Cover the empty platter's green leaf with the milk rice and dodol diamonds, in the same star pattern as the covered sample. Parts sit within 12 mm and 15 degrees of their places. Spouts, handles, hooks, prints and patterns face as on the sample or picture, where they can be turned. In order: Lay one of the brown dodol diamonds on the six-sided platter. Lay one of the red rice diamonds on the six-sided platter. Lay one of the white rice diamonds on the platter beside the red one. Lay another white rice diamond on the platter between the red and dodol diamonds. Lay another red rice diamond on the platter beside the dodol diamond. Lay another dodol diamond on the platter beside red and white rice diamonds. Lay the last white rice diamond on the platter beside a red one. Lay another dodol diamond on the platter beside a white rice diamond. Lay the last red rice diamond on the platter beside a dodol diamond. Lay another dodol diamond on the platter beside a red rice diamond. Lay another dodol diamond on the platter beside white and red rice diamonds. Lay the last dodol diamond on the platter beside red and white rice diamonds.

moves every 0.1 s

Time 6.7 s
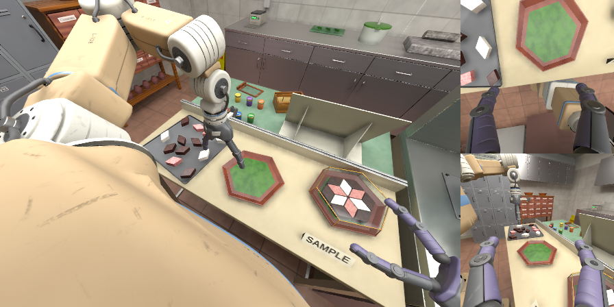C552 R573582267441507581581503559126t500426646i500574647e593592162 L494600324508600494584490447126t500575646i500426647e443520351 E544552

L521502481492479493500e504520505
L523501479489476492500e503524503
L524500478487473492500e501527503
L525498478485470493500e501528503
L526495478482467493500e499529501
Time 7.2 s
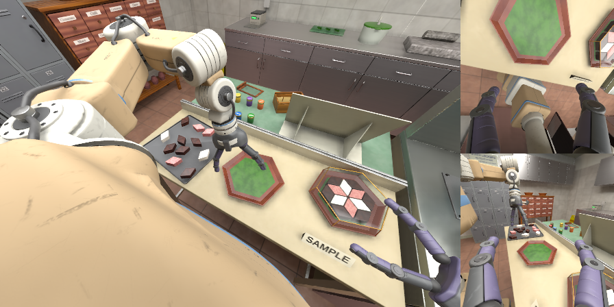C552 R573582267441507581581503558126t500426646i500574647e593592162 L508601313527595482596472495126t500575646i500426647e445532353 E544552

L527493479479464493500e497531500
L526490481475461494500e494534497
L525488484472459496500e491536496
L523486490469457497500e489535493
L521485496467456498500e486535491
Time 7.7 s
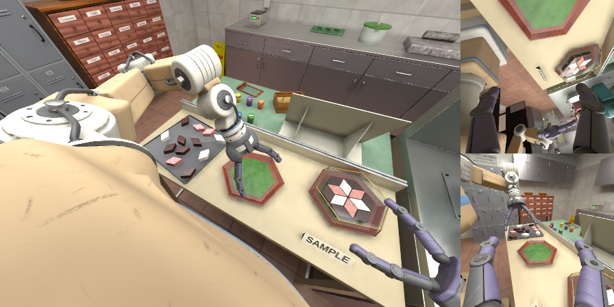C552 R573583267441507581581503559126t500426646i500574647e593592162 L523596304553579470567482572126t500575646i500426647e442550351 E544552

L519484502464454499500e483534489
L515485509462454500500e480533487
L511485516460454500500e478531484
L510488523458453499500e478530481
L512493530457450497500e481532479
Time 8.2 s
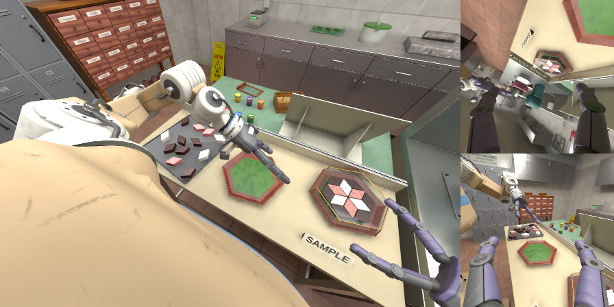C552 R573582267441507581581503559126t500426646i500574647e593592162 L532588311578558478488548587126t500575646i500426647e431567343 E544552

L510499538457448495500e484534475
L504504544455447493500e483534471
L496505549452447490500e483534466
L487505552449447486500e483534462
L477510554451449483500e483530459
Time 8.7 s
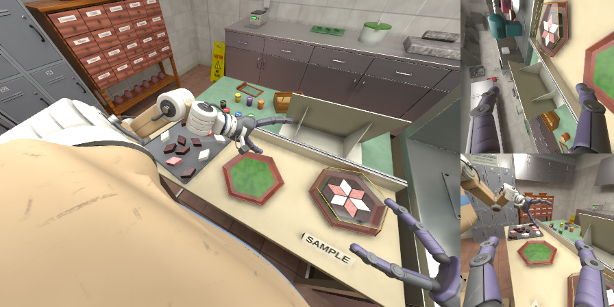C552 R573583267441507581581503559126t500426646i500574647e593592162 L532589337588543519459590483126t500575646i500426647e422584328 E544552

L464518556453449482500e482526456
L451525553457449483500e482521455
L439531549460449483500e482516454
L428535543464449483500
L423535533471452485500
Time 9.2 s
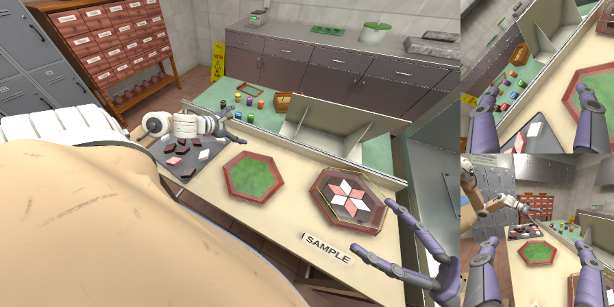C552 R573582267441507581581503559126t500426646i500574647e593592162 L503604367564550559540545420126t500575646i500426647e410593304 E544552

L420533524476454487500
L418531516480456489500
L421526509485459490500e488497465
L426521502489463492500e489495469
L433516498492468494500e491494474
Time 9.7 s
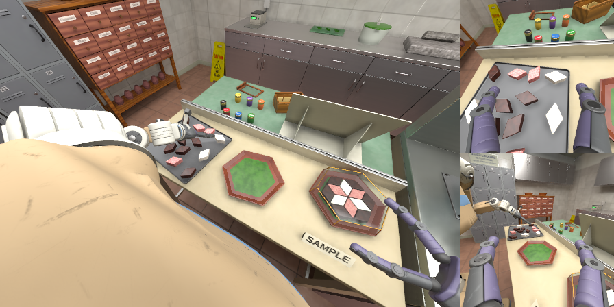C552 R573582267441507581581503559126t500426646i500574647e594592162 L459621376522564574594508465126t500575646i500426647e401590285 E544552

L443511496494473495500e494495479
L454507495496478496500e496496484
L467504494498485498500e497497488
L479502496499490499500e498498493
L490500497e500499497
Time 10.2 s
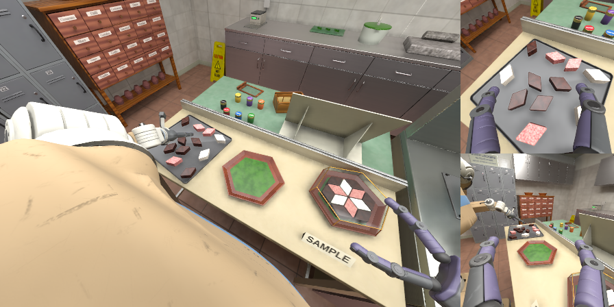C552 R573582267441507581581503559126t500426646i500574647e594592162 L436625374500568573600500500126t500575646i500426647e398587277 E544552

hold
hold
hold
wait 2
L500498498
L500497498
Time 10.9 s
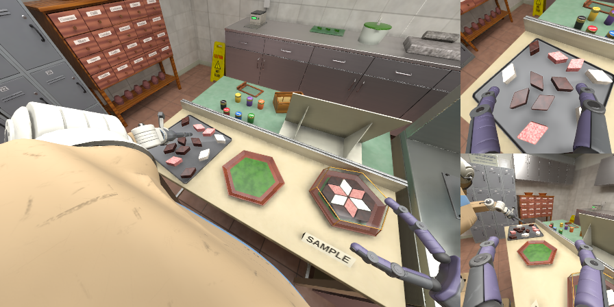C552 R573582267441507581581503558126t500426646i500574647e594592162 L435625374499568573600500501126t500575646i500426647e398588276 E544552

hold
hold
hold
L499503502t500488500i500512500
L499507504
L500509505t500489499i500511499
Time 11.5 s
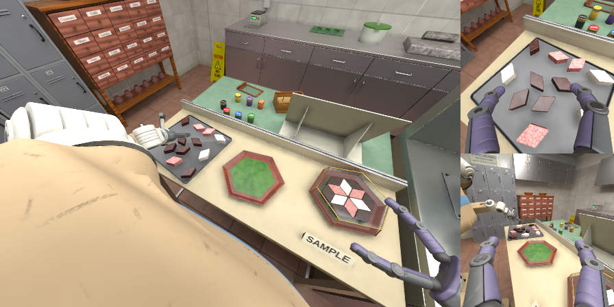C552 R573582267441507581581503558126t500426646i500574647e594592162 L435627375499568573600500501110t500563646i500437647e400589276 E544552

L500508506t500493499i500510499
L499508506t500494500i500512500
L499509505t500495500i500512500
L499508505t500494500i500513500
L500508506t500493500i500512500
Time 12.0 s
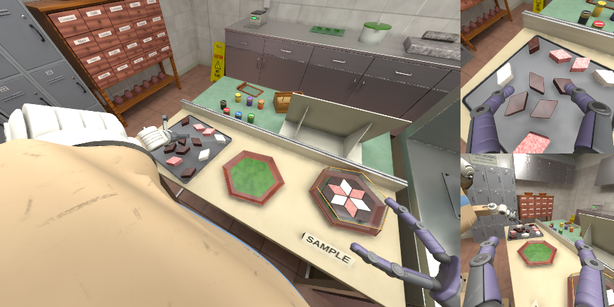C552 R573582267441507581581503558126t500426646i500574647e594592162 L435632379499568573600500501082t500553646i500455646e403592277 E544552

L499508506t500492500i500512500
L499508506t500492500i500511500
L500508505t500492500i500505500
L499508505t500492500i500504500
L499508505t500491500e502501506
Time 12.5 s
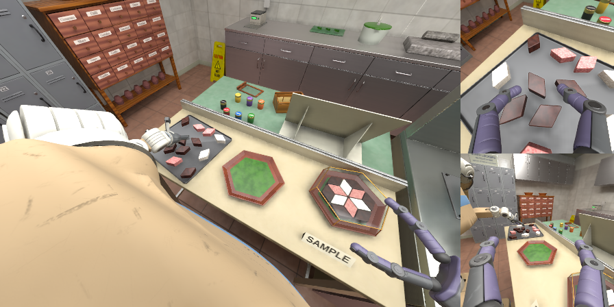C552 R573582267441507581581503558126t500426646i500574647e594592162 L435638382499568573600500502058t500541646i500466647e405594279 E544552

L500507505t500499500i500504500e501500506
Lt500497500i500509499
Lt500499500i500501500
L500499499t500494499i500505499
Lt500496500i500496500
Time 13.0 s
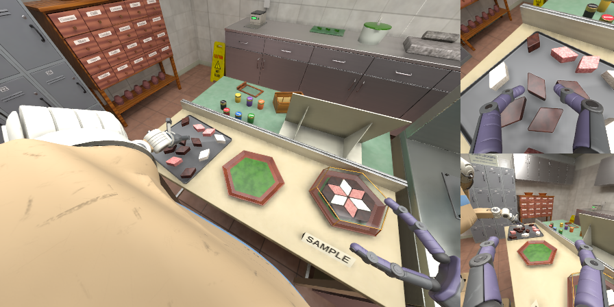C552 R573582267441507581581503558126t500426646i500574647e594592162 L435640384499568573600500501047t500535646i500472646e406594280 E544552

L499499500
L499504504i500496501
L499509510
L498515513500499500500
L498518512
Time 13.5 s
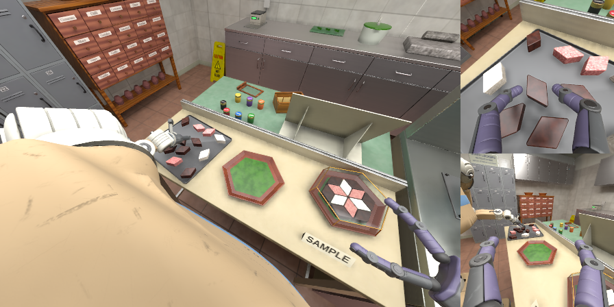C552 R573582267441507581581503558126t500426646i500574647e594592162 L435645388499568573600500502050t500533646i500467647e408596283 E544552

L499516506
L500512501
L500506498
hold
L499499499
Lt500495500i500505500
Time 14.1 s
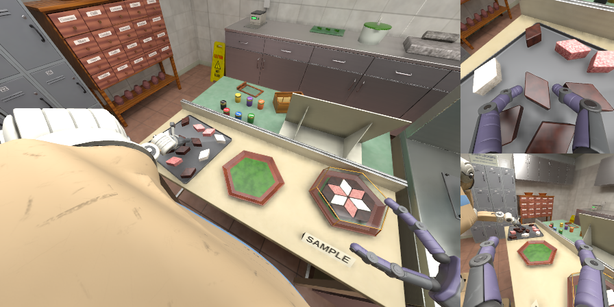C552 R573582267441507581581503558126t500426646i500574647e594592162 L434650389498568573600500502050t500533646i500467647e410597285 E544552

hold
Lt500495500i500505500
Lt500495500i500506500
Lt500495500i500506500
Lt500499500i500503499
Lt500496499i500508498
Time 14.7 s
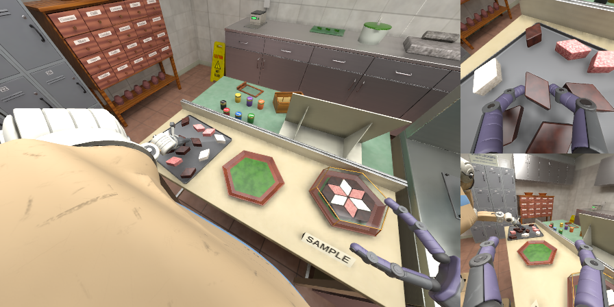C552 R573582267441507581581503559126t500426646i500574647e594592162 L434650389498568573600500502038t500527646i500473647e410597285 E544552

Li500508497
Lt500494498i500509498
Li500508498
hold
L500498499
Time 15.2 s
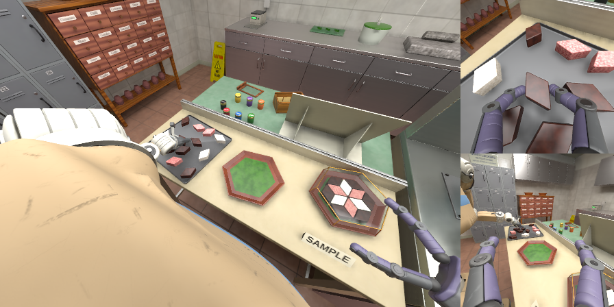C552 R573582267441507581581503558126t500426646i500574647e594592162 L434650389498568573600500502036t500526646i500474647e410597285 E544552

hold
L500497499
L500491499e495497502
L501483498
L505475495500502500500
L511472491500504500500
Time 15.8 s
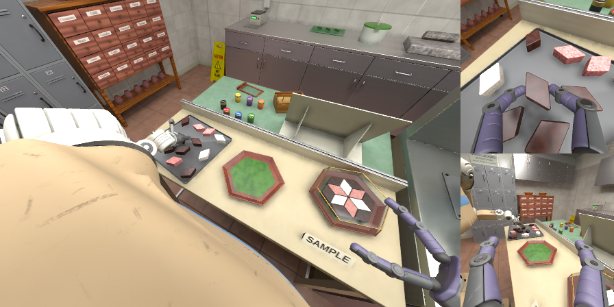C552 R573582267441507581581503559126t500426646i500574647e594592162 L435644389499568573600500501036t500526646i500474647e408596285 E544552

L522477484500508500500
L532487477500512500500e495497491
L539493473500514500500e497497490
L542498471500515500500e500500489
L545500470500516500500e503502489
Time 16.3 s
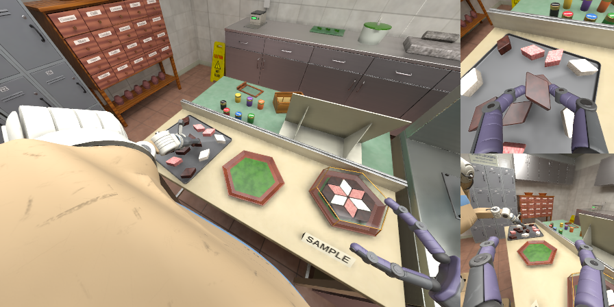C552 R573582267441507581581503559126t500426646i500574647e594592162 L454638377515568571598500480036t500526646i500474647e406595279 E544552

L545500469500516499500e504503490
L544500469500516499500e506504491
L544501470500516500500e507505493
L544500470500516500500
L545500469500517499500
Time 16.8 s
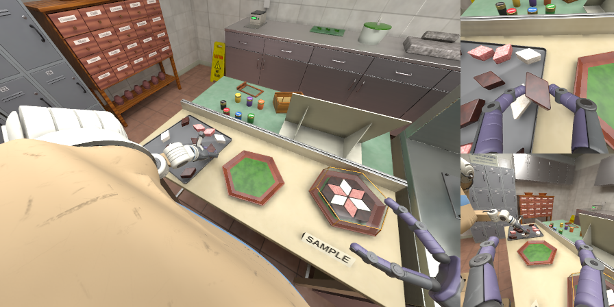C552 R573582267441507581581503558126t500426646i500574647e594592162 L479639360535569564587501451036t500526646i500474647e410597275 E544552

L545500470500517499500
L543500471500515500500
L539500473500514500500
L532500478500512499500
L522500484500509499500
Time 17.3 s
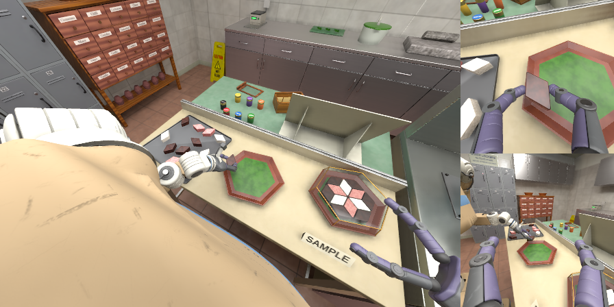C552 R573583267441507581581503558126t500426646i500574647e593592162 L501639345551568552571500430036t500526646i500474647e418602273 E544552

L515499489500506500500
L507499494
hold
hold
hold
hold
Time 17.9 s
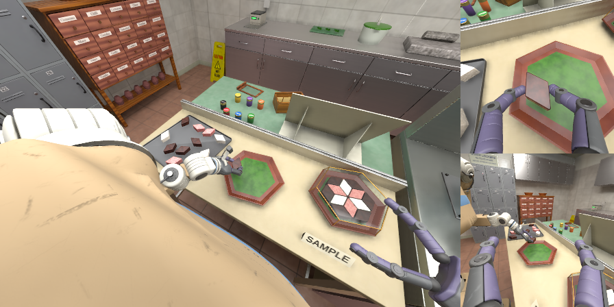C552 R573583267441507581581503559126t500426646i500574647e593592162 L506640342554568549567500426036t500526646i500474647e420602273 E544552

hold
L498499500
hold
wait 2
L499504500
L499510500
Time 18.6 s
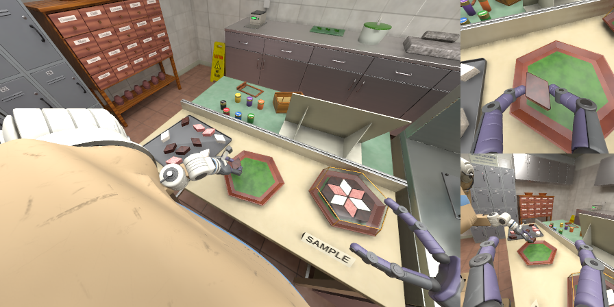C552 R573583267441507581581503558126t500426646i500574647e593592162 L505641342554568549567500426036t500526646i500474647e419602273 E544552

L499516500
L499518499
L499515499
L499510499t500496499i500506499
Lt500499500i500502500
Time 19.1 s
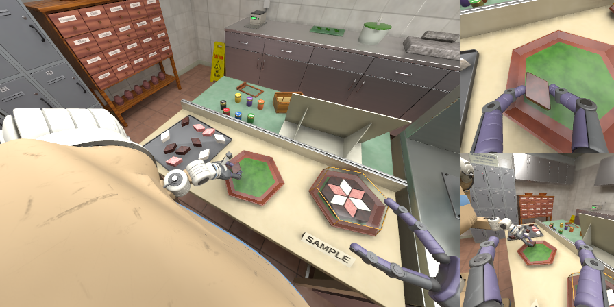C552 R573583267441507581581503558126t500426646i500574647e593592162 L505649342554568549567500426036t500526646i500474647e421603271 E544552

L499500500t500501500i500499500
Lt500503500i500497500
Lt500505500i500495500
Lt500506500i500494500
Lt500504500i500496500
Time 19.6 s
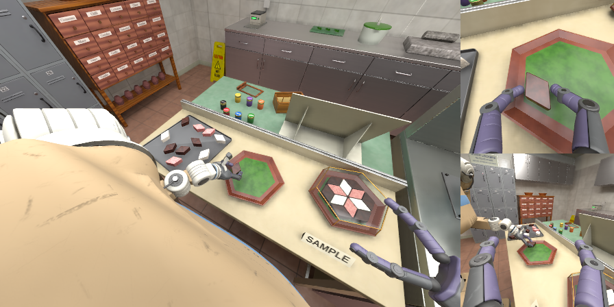C552 R573583267441507581581503559126t500426646i500574647e593592162 L505649343554568549567500426046t500532646i500469647e421603271 E544552

hold
hold
hold
L499491499
L498484500
L493479507500495500500
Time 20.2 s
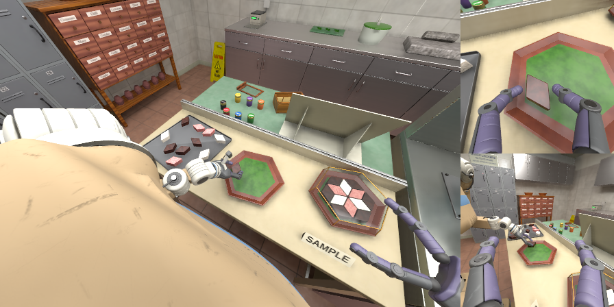C552 R573583267441507581581503559126t500426646i500574647e593592162 L505646343554568549567500426049t500533646i500467647e420603272 E544552

L489478515500489500500
L485483522500485500500e511505497
L482491525500483500500
L481495526500482500500
L481498527500481500500
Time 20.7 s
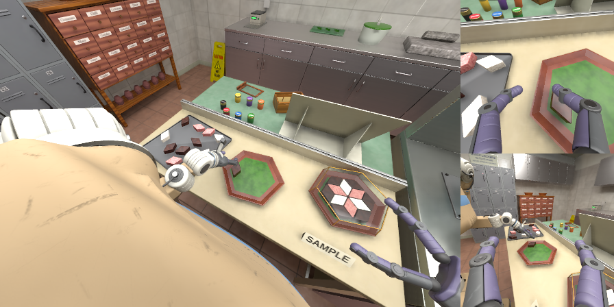C552 R573582267441507581581503558126t500426646i500574647e593592162 L497639355539568562584500446050t500533646i500467647e427605270 E544552

L480500527500481500500
L480500527501481500500
L479500528501481501500
L480500527500482501500e529506518
L480500527500481500500e528505522
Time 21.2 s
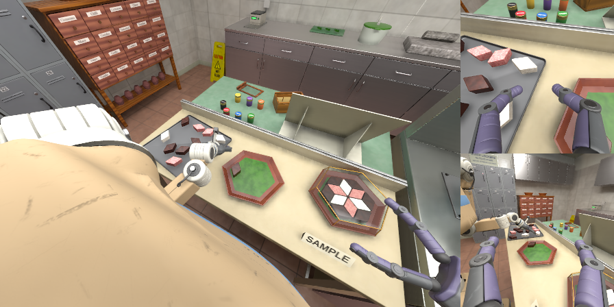C552 R573582267442507581581503558126t500426646i500574647e593592162 L487639370517568571598499478050t500533646i500467647e442609274 E544552

L480501527500481501500e530503524
L481501527500481501500e530500527
L481500528500481501500
L480499528500481501500
L481499527500481501500
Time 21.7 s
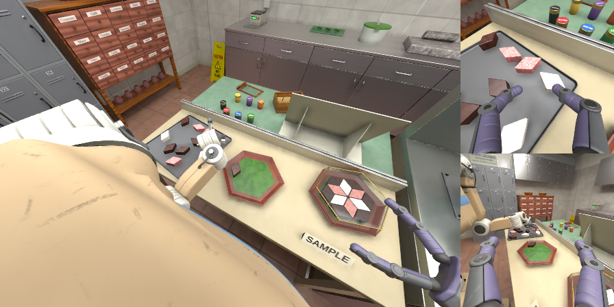C552 R573583267442507581581503558126t500426646i500574647e593592162 L476640385491568572599500513050t500533646i500467647e457609288 E544552

L481500527500481500500
L481499527500482500500
L481499527500482500500
L482499527500482500500
L482499527500482501500
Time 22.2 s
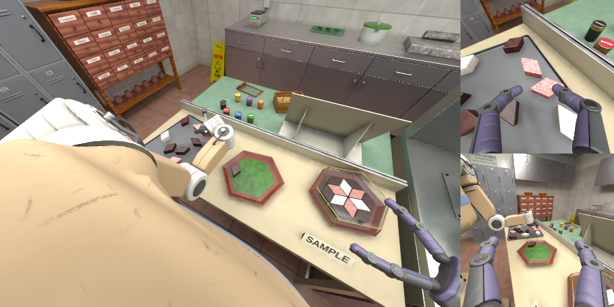C552 R573582267442507581581503558126t500426646i500574647e593592162 L465640400467568565589500546050t500533646i500467647e469603305 E544552

L482498526500483500500
L486498520500486500500
L490499513500491500500
L494498507500495500500
L498498501
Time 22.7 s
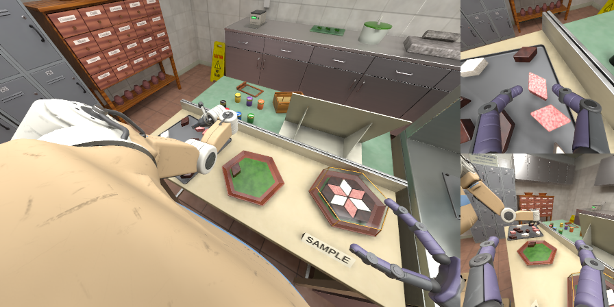C552 R573582267442507581581503558126t500426646i500574647e593592161 L459640409453568556576500564050t500533646i500467647e475593319 E544552

hold
hold
hold
hold
L496504504
L492510508500501500500
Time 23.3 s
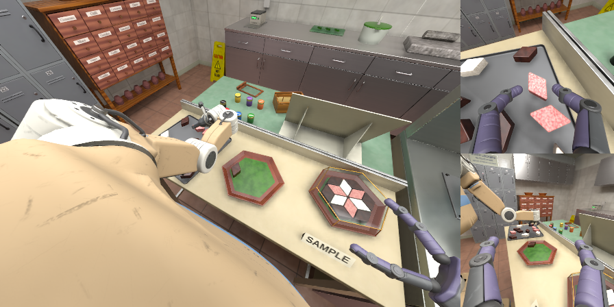C552 R573582267441507581581503559126t500426646i500574647e593592162 L458641410453568556576500564050t500533646i500467647e475593320 E544552

L490515510500502500500
L490518509
L494517505
L498512501501501499500
L500505499
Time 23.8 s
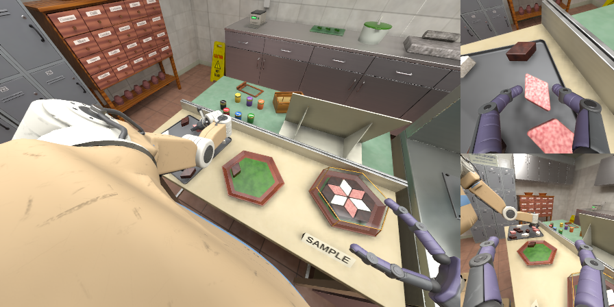C552 R573582267441507581581503558126t500426646i500574647e593592161 L455650414454568557578500563050t500533646i500467647e473592322 E544552

L500501498
hold
Lt500495500i500505500
hold
Lt500495500i500506500
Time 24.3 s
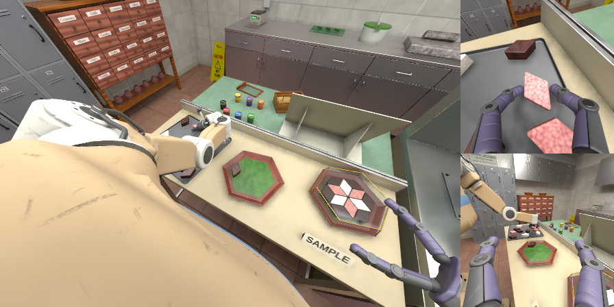C552 R573582267441507581581503559126t500426646i500574647e593592161 L455651414454568557578500563042t500529646i500471647e473592322 E544552

Lt500495500i500506500
Lt500495500i500506500
Lt500498500i500504499
Lt500496498i500508497
hold
Lt500494499i500509498
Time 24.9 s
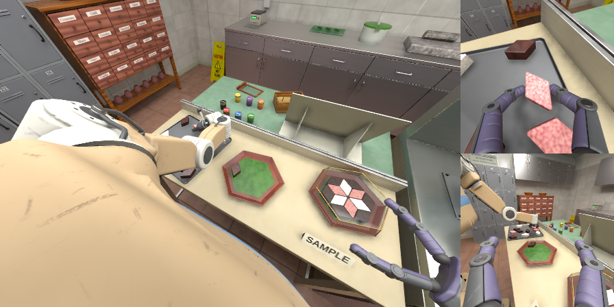C552 R573582267441507581581503559126t500426646i500574647e593592161 L455651414454568557578500563036t500527646i500474646e473592322 E544552

hold
hold
L499498499
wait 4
L499498498
hold
hold
L500498499
hold
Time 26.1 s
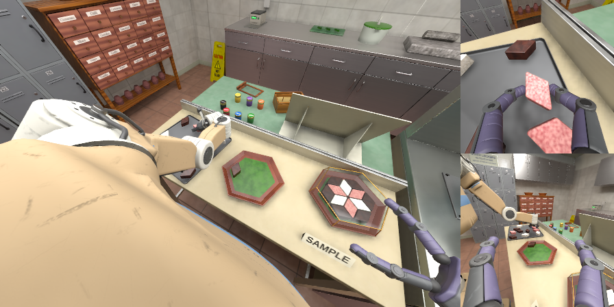C552 R573582267441507581581503559126t500426646i500574647e593592161 L455650414454568557578500563035t500527646i500475647e473592322 E544552

L499494499
L499488499e497501501
L501480497500501500500
L502473493500502500500
L509473484500506500500
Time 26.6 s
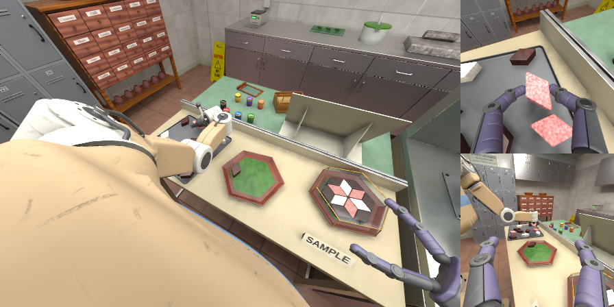C552 R573582267441507581581503559126t500426646i500574647e593592161 L456641412456568558580499560035t500527646i500475647e471594319 E544552

L517481474500512501500
L522489466500516501500
L524495463500517500500
L525498462500518500500e485518463
L524500464500517500500
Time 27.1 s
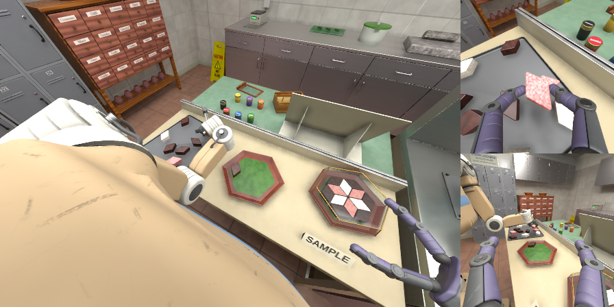C552 R573582267441507581581503559126t500426646i500574647e593592162 L470637394476568569594500533035t500527646i500475647e465605301 E544552

L524501464500517500500
L524501464500518501500
L524500464500517500500
L524500464500517500500e481504470
L524500465500518500500
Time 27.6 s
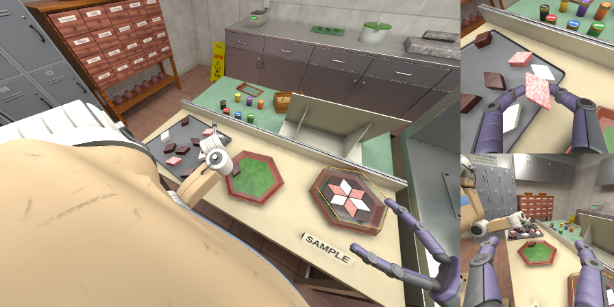C552 R573582267441507581581503559126t500426646i500574647e593592162 L484638374499568573600501501035t500527646i500475647e457609282 E544552

L524500466500518500500
L523500465500517500500
L523500465500517499500
L524500465500518499500
L525500465500518500500
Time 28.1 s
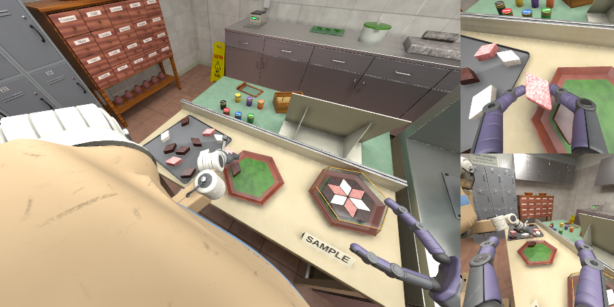C552 R573582267441507581581503559126t500426646i500574647e593592162 L498639355523568569595501468035t500527646i500475647e446609268 E544552

L524500465500518500500e478496489
L524500465500518499500
L524500465500518499500
L524500466500518500500
L523500468500517500500
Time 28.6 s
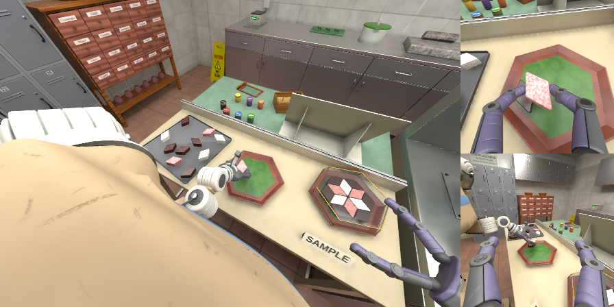C552 R573582267441507581581503559126t500426646i500574647e593592162 L513639336544568558579501439035t500527646i500475647e436606263 E544552

L521499470500515499500
L517499476499513499500t500494498i500507498
L511499483499509500500
L506499490500506500500
L502499495
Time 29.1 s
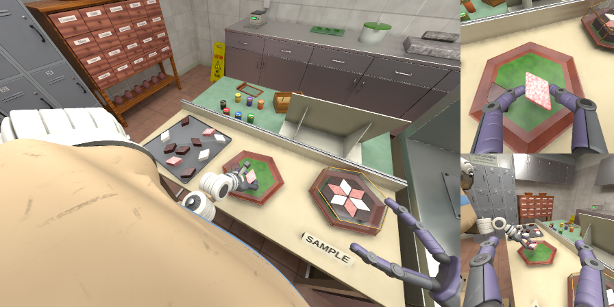C552 R573582267441507581581503559126t500426646i500574647e593592162 L520640326554568549567501426035t500526646i500474647e433605263 E544552

hold
hold
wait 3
L499499501
hold
L498499501
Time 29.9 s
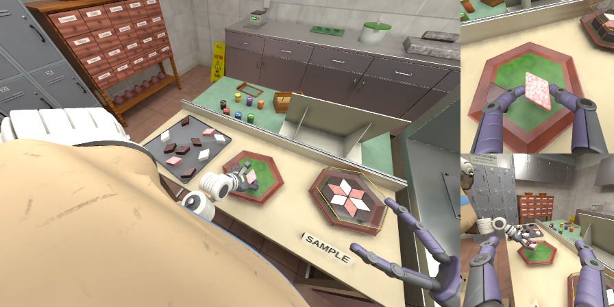C552 R573582267441507581581503558126t500426646i500574647e593592162 L520640326554568549567500426035t500526646i500474647e432605264 E544552

hold
hold
L499504500
L499511500
L499515500
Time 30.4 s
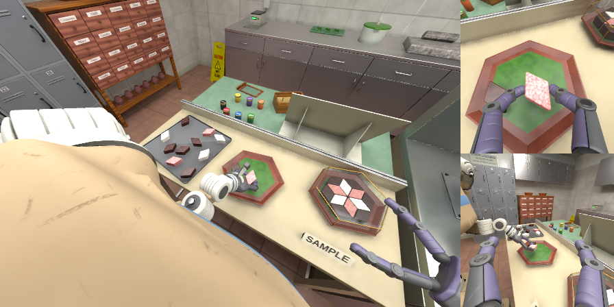C552 R573582267441507581581503558126t500426646i500574647e593592162 L520642326554568549567500426035t500526646i500474647e431605265 E544552

L498518499
L498515499e495500507
L499511499t500496499i500506499
L499505500t500499500i500502500
Lt500501500i500499500
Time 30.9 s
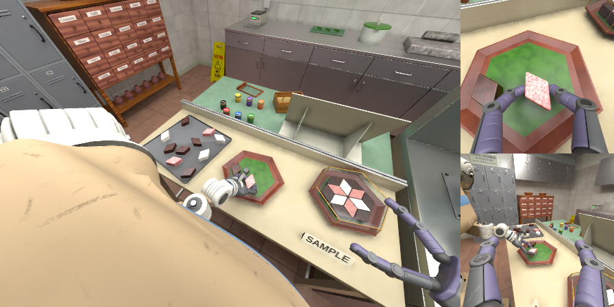C552 R573582267441507581581503558126t500426646i500574647e593592162 L520650326554568549567500426036t500526646i500474647e429605267 E544552

Lt500503500i500497500
Lt500505500i500495500
Lt500506500i500494500
Lt500504500i500496500
hold
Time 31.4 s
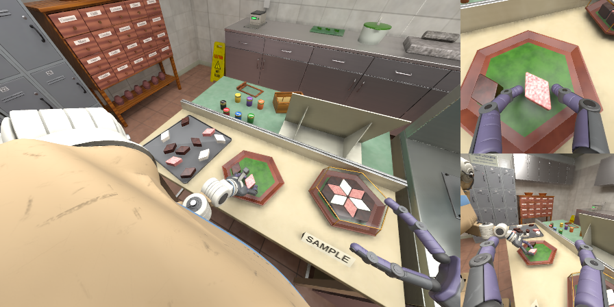C552 R573582267441507581581503559126t500426646i500574647e593592162 L520649326554568549567500426049t500533646i500468647e429605267 E544552

hold
hold
L499491500
L497483501
L490479505500496500500
L480478511500492500500
